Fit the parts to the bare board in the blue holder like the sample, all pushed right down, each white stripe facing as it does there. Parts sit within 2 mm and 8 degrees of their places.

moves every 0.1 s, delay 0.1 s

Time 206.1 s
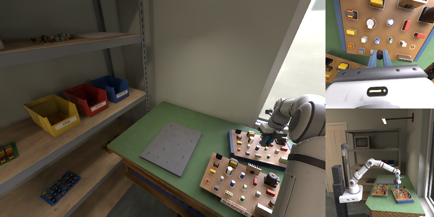C532 R636640375499600500599501490017e584549305

R559511489500514499500
R549516491500510500500
R534519494500506499500
R517520497500503499500
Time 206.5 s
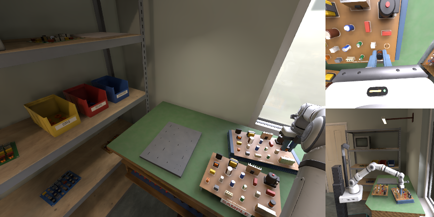C532 R662645370499600500595501469017e600563306

R505515499
hold
R500501500
hold
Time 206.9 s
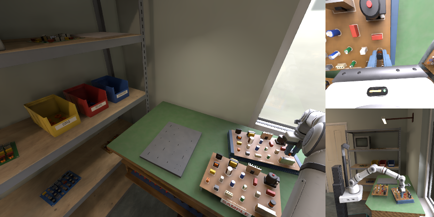C532 R665650369500600500595500468017e601564307

hold
R499503499500501500500
R499506498500501501500
R500507498
R501507499
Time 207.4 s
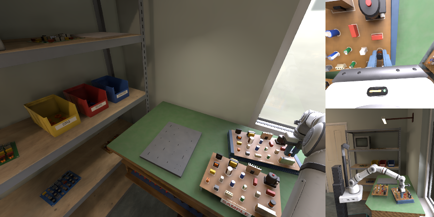C532 R665652369500600500594500467017e602565307

R500506500
R500506500
hold
hold
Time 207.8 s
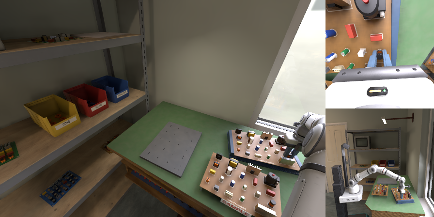C532 R665654369499600500594500467017e602566307

R500502500500500500523
hold
hold
hold
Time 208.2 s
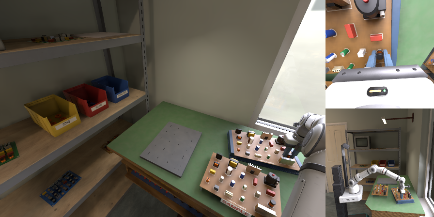C532 R665655369499600500594500467030e602566307

hold
R500499500
R500497500
R500489500
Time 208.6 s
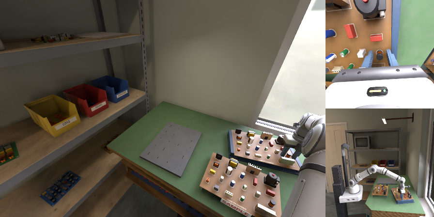C532 R665655369500600500594500467040e602566307

R500477500
R499461499
R497450497
R491443491
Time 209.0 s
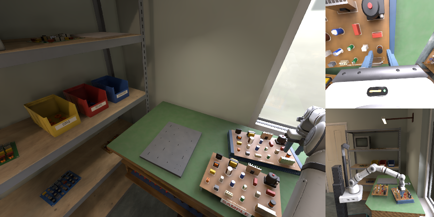C532 R665643369500600500594500467040e601563306

R484444483
R473454471
R464468462
R457481456
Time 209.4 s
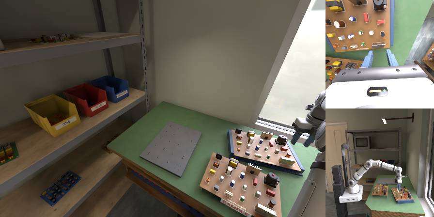C532 R654621358500600500594500467040e589544294

R455489454
R455494454
R456496455
R460498459
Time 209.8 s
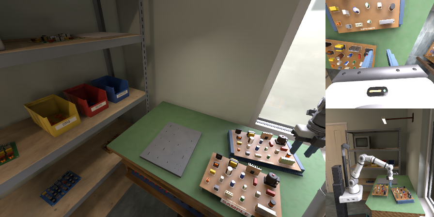C532 R635618339500600500594500467040e572528277

R465499464
R474500473
R482500481
R491501491
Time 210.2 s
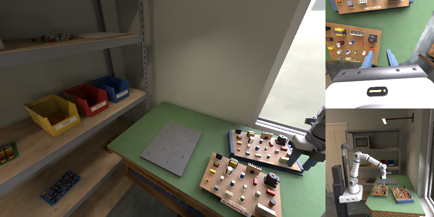C532 R623617327500600500594500467040e562523267

hold
hold
hold
hold
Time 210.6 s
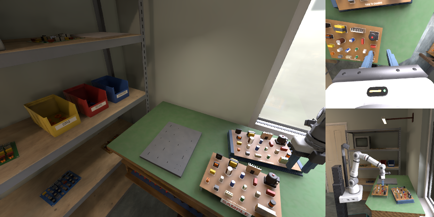C532 R622618327500600500594500467040e561523266

hold
hold
hold
hold
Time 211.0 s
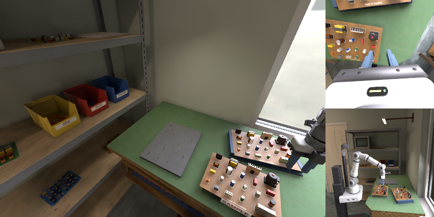C532 R622618327500600500594500467040e562523266

hold
hold
hold
hold
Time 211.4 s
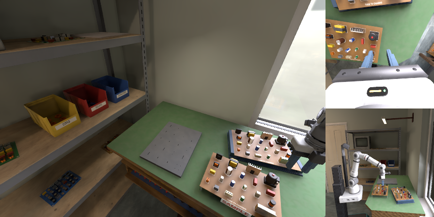C532 R622618327500600500594500467040e562523266

done
